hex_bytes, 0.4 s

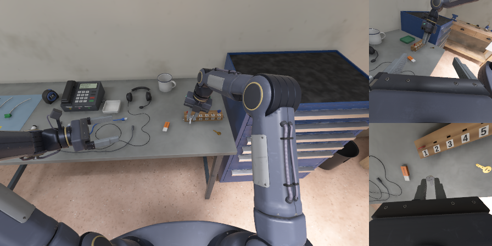R 34 613 560, -26 97 2, 95 26 -19, 19. L -255 490 392, 88 20 42, 45 -14 -88, 110. Camera 709, 0 76 65, 100 0 0

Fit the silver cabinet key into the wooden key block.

9088C5717903B376B8FF6800800800800800800000
